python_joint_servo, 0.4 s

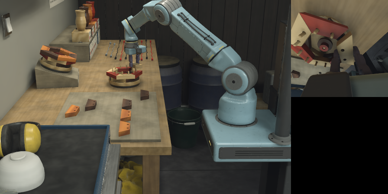R joints 34 51 -26 69 -1 78 -29, 493 -458 92, -1 2 -100, -80 -60 0, 30. Torso joints 498. Camera 429 1436 603, 0 -94 -34, -100 0 0
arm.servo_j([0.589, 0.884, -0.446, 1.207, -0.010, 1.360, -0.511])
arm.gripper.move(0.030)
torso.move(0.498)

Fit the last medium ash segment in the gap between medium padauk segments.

arm.servo_j([0.590, 0.895, -0.442, 1.219, 0.005, 1.330, -0.505])
arm.gripper.move(0.001)
